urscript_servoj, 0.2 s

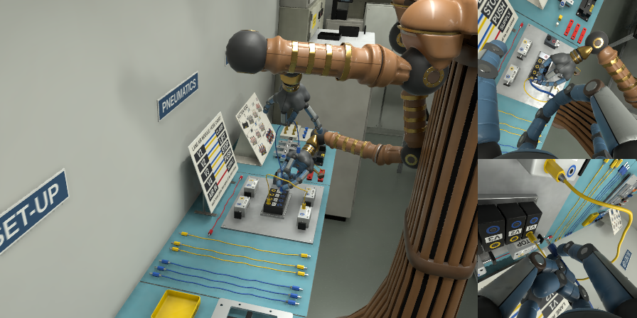R joints 15 -19 9 109 60 -85 -86, 474 -178 151, 41 73 -55, 28 47 84, 0, tips 0 24 141, 13 0 180, 0 -21 104, -14 0 180. L joints 23 97 -106 127 -102 46 0, 456 -151 455, -1 -48 -88, -31 -83 46, 0, tips 0 7 163, 115 0 177, 0 -8 163, -116 0 177. Torso joints 655. Base. Camera 252 1447 1071, 22 -87 -44, -97 -26 2
servoj([0.2532, -0.3310, 0.1565, 1.9038, 1.0406, -1.4772, -1.4979]) # right
rq_move(255) # right
set_thumb([0.000, 0.024, 0.141]) # right
set_index([0.013, 0.000, 0.180]) # right
set_middle([0.000, -0.021, 0.104]) # right
set_ring([-0.014, 0.000, 0.180]) # right
servoj([0.4006, 1.6904, -1.8414, 2.2149, -1.7877, 0.8015, -0.0010]) # left
rq_move(255) # left
set_thumb([0.000, 0.007, 0.163]) # left
set_index([0.115, 0.000, 0.177]) # left
set_middle([0.000, -0.008, 0.163]) # left
set_ring([-0.116, 0.000, 0.177]) # left
set_torso([0.655])
set_base([0.000, 0.000, 0.0000])

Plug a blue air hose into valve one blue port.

servoj([0.2471, -0.3250, 0.1467, 1.8339, 1.0338, -1.4250, -1.5430]) # right
set_thumb([0.000, 0.037, 0.119]) # right
set_index([-0.004, 0.000, 0.170]) # right
set_middle([0.000, -0.024, 0.108]) # right
set_ring([0.003, 0.000, 0.170]) # right
servoj([0.3488, 1.6900, -1.8861, 2.1808, -1.7962, 0.8426, 0.0173]) # left
set_thumb([0.000, -0.013, 0.144]) # left
set_index([0.116, 0.000, 0.177]) # left
set_middle([0.000, 0.022, 0.132]) # left
set_ring([-0.116, 0.000, 0.176]) # left
